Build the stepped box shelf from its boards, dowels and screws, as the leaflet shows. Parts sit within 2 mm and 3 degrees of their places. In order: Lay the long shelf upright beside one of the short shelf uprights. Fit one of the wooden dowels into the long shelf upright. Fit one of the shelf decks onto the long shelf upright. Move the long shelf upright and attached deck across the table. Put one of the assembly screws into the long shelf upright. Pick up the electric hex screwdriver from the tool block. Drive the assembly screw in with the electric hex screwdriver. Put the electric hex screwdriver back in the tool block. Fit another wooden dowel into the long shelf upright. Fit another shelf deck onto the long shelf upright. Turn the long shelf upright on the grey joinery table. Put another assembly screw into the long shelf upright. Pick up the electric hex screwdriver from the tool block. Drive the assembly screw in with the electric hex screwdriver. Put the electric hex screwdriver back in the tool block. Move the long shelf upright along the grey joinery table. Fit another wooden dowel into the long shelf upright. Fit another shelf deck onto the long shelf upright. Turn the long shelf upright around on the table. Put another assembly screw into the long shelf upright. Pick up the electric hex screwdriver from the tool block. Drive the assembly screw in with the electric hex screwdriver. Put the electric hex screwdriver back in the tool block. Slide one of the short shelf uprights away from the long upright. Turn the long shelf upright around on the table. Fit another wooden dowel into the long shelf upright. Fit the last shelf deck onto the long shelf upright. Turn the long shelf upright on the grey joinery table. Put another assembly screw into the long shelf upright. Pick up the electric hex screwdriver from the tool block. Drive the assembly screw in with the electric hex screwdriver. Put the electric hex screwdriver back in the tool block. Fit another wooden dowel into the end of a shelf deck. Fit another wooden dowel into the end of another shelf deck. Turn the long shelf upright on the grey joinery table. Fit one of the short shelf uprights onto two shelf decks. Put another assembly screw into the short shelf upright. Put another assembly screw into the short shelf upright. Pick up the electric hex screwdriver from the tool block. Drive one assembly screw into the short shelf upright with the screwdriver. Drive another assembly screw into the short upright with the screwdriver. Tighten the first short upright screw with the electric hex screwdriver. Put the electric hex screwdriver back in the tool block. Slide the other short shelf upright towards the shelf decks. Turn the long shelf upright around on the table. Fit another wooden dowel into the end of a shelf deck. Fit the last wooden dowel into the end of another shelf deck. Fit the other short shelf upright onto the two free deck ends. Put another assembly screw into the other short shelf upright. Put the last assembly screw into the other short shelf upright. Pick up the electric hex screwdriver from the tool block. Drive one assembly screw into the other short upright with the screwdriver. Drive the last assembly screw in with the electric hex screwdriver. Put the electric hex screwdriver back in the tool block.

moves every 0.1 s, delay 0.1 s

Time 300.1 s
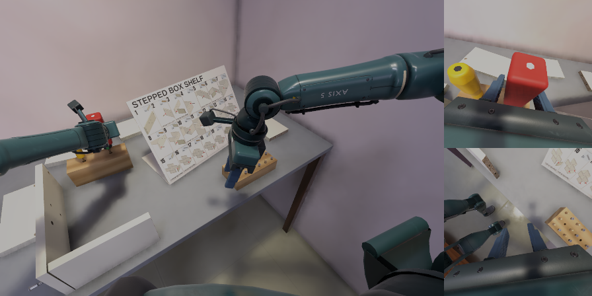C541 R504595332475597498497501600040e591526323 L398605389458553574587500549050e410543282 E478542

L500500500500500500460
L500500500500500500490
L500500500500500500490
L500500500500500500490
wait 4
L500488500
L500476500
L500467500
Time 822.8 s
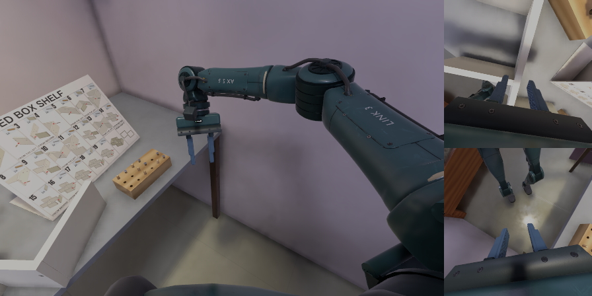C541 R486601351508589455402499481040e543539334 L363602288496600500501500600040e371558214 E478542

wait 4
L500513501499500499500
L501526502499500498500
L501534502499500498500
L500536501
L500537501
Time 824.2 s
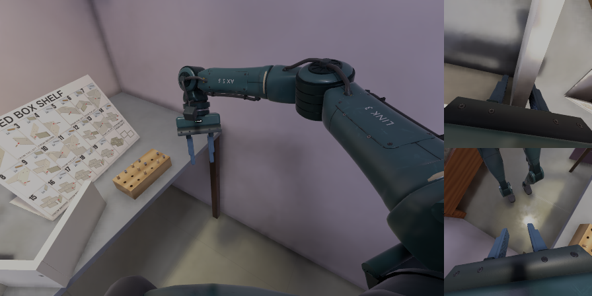C541 R486601351508589455402499481040e543539334 L364629289498600499501501600040e374567215 E478542

L500500500
hold
L500500500500500500460
hold
hold
hold
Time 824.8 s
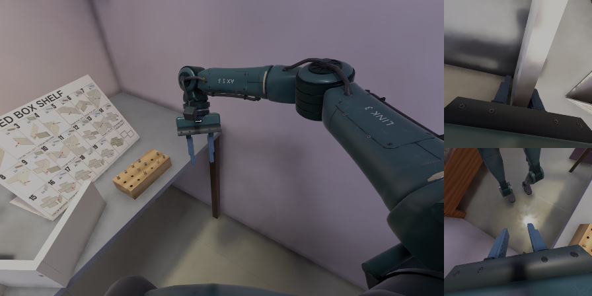C541 R486601351508589455402499481040e543539334 L363630289498600499501501600026e374567215 E478542

hold
hold
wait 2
L500489500
L500478500501500501500
L499469501501500502500
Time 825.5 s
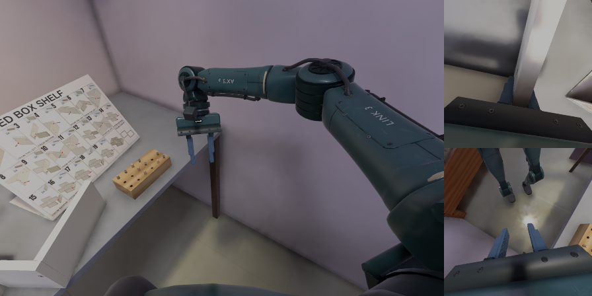C541 R486601351508589455402499481040e544539333 L364628288498600500501500600018e375567214 E478542

L500466500
L500476501
L500488501500499500500
hold
hold
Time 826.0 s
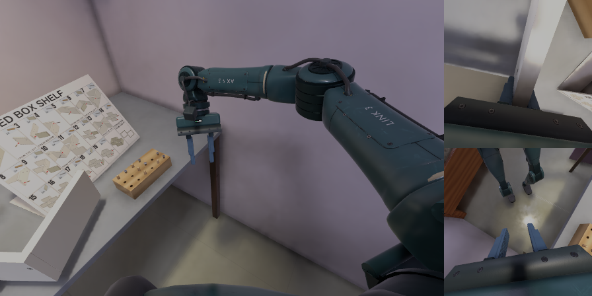C541 R486601351508589455402499481040e544539334 L364619289496600501500499600018e373563213 E478542

hold
L501495499498501500500
hold
hold
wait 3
L494495486499505500500
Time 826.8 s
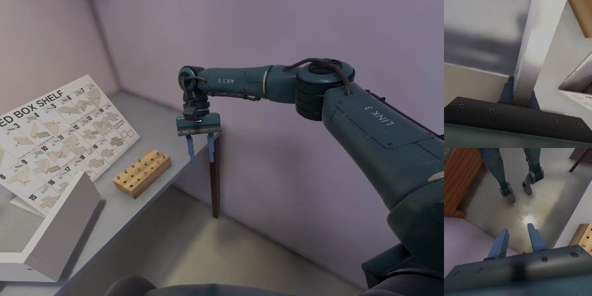C541 R486601351508589455402499481040e544539334 L364619289496600501501500600018e373563214 E478542

L486495472499511500500
L480495462498515501500
L480495459498516502500
L479495458498515502500
L479494458497515502500
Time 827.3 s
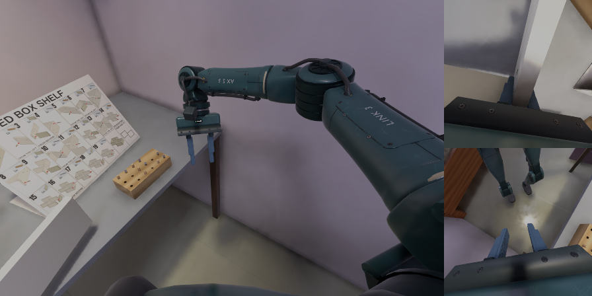C541 R486601351508589455402499481040e544539334 L357620275497600502523499597018e372555200 E478542

L480494458497517502500
L482495457498518502500
L485495457498519502500
L489494458498520502500
L496494463498522502500
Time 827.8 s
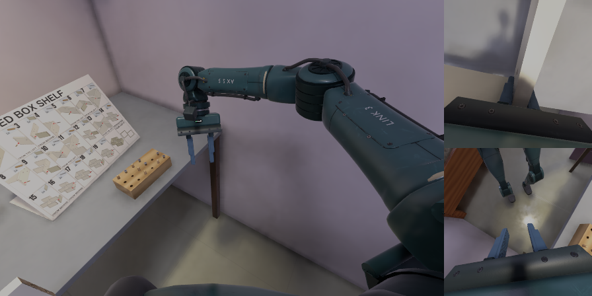C541 R486601351508589455402499481040e544539334 L347620252498600503555499583018e374535186 E478542

L502495468498522502500
L507495471498521502500e509478489
L508494472498521501500e510480488
L508494474498521501500e509481491
L507495476498522501500e508483494
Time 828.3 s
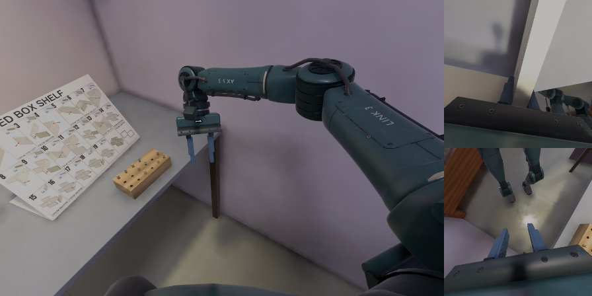C541 R486601351508589455402499481040e544539334 L348619235498600504585500552018e378521179 E478542

L506495481498522501500
L504495486498522501500
L502495492499521501500
L501495494499521501500
L500495496500521502500
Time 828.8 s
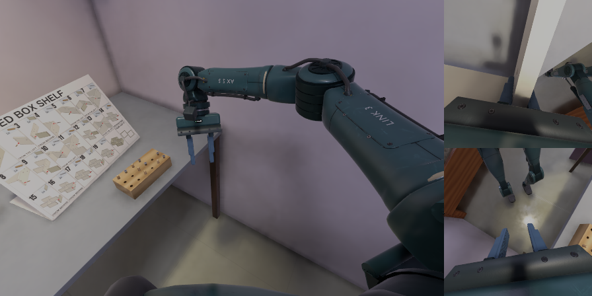C541 R486601351508589455402499481040e544539334 L351620226500600503599500511018e381516177 E478542

L500495498500521502500
L500494500500521502500
L500495500500521502500
L499495500501521502500
L499495500500521501500
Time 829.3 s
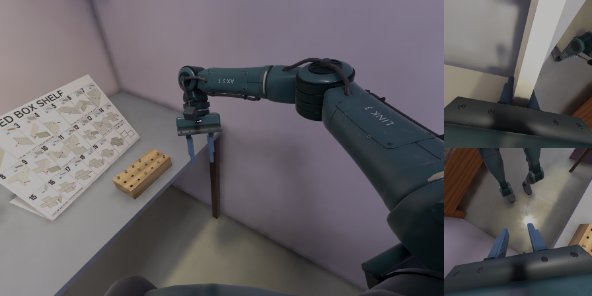C541 R486601351508589455402499481040e544539334 L351620225501600503595500469018e382516176 E478542

L499494501500522501500
L499495501501522502500
L499495502501521502500
L499494505500521502500
L500494513500522502500
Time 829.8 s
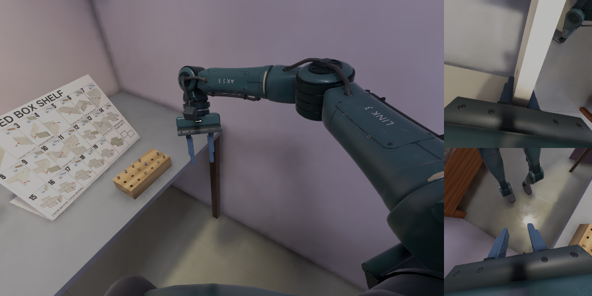C541 R486601351508589455402499481040e544539334 L350620225502600503573500432018e381517176 E478542

L501495522501522501500
L501495533501520501500
L501495542502519501500
L501494547503518501500
L501494548503518500500
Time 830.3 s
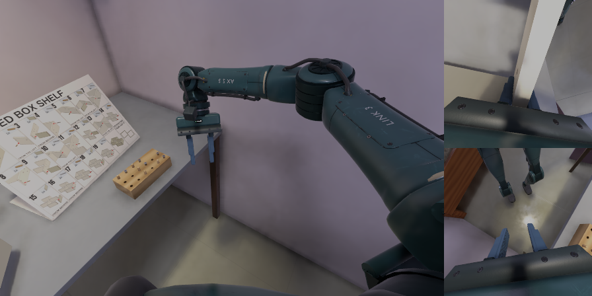C541 R486601351508589455402499481040e544539334 L350620239502600500539499408018e377526181 E478542

L500494547503518500500
L500495546502518500500
L499494540502515501500
L499494531503511501500
L500494516503505500500
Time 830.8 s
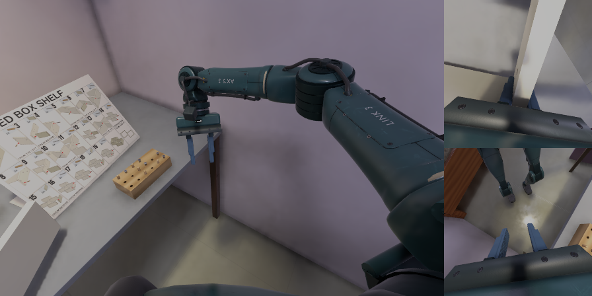C541 R486601351508589455402499481040e544539334 L350619261502600499508499400018e372547194 E478542

hold
hold
hold
L501495501501501500500
hold
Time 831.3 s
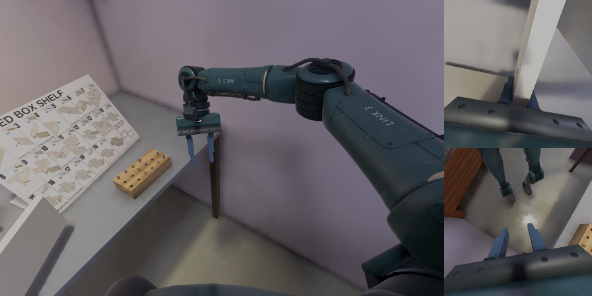C541 R486601351508589455402499481040e544539334 L349619267502600500501500400018e371550197 E478542

L500500501502501500500
L500511500e499501503
L501517500e499503505
L501513501
L500508500
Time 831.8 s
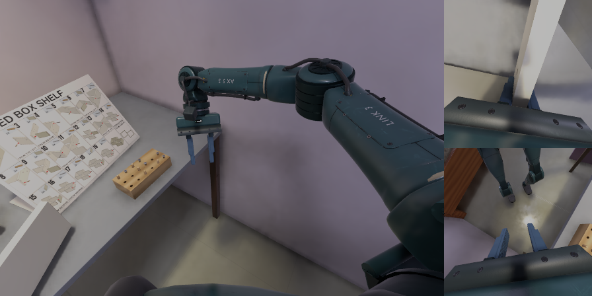C541 R486601351508589455402499481040e544539334 L349625267503600500499500400018e371551198 E478542

L500506499
L500503500
L501499502502500499500
hold
hold
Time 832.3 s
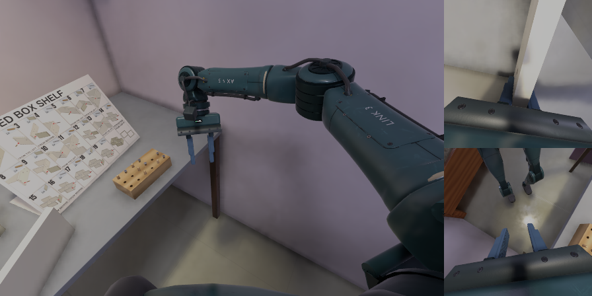C541 R486601351508589455402499481040e543539334 L349630267502600499500499400018e371553199 E478542

L501496500
L501500500501500499522
hold
L501501501
L501503499
hold
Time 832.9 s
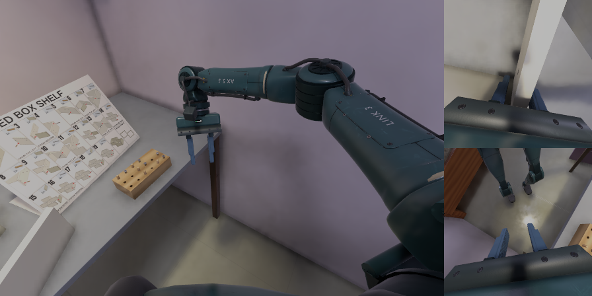C541 R486601351508589455402499481040e543539334 L349630268502600500500500400040e371553199 E478542

hold
L500497500
L500484500
L500467500
L500452500
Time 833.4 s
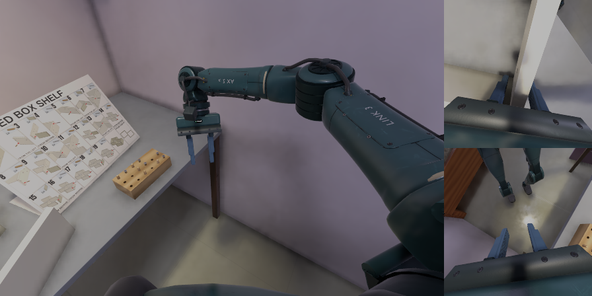C541 R486601351508589455402499481040e543539334 L349625267503600500500500400040e371552199 E478542

L500446499
L500452499
L501465500
L500482500
L500494500
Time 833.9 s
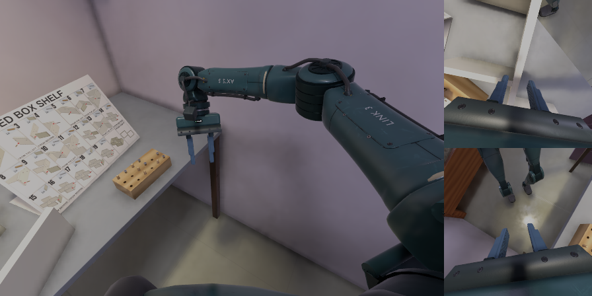C541 R486601351508589455402499481040e543539334 L349602267502600501500501400040e371545196 E478542

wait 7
B500500501
B501498506
B503495515
B505492523
B507489531
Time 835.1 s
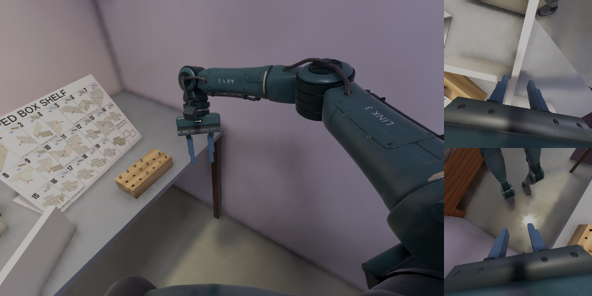C541 R486601351508589455402499481040e543539334 L349602267503600500500500400040e371545196 E478542

B508487538
B510485546
B511482552
B513480558
B514478564
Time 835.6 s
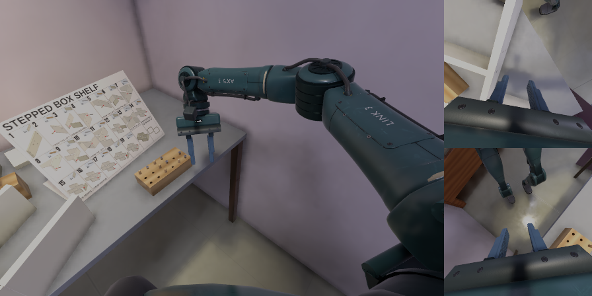C541 R486601351508589455402499481040e542539336 L349602267503600500500500400040e372545194 E478542

B515477569
B516476573
B518475576
B518473580
B518473582
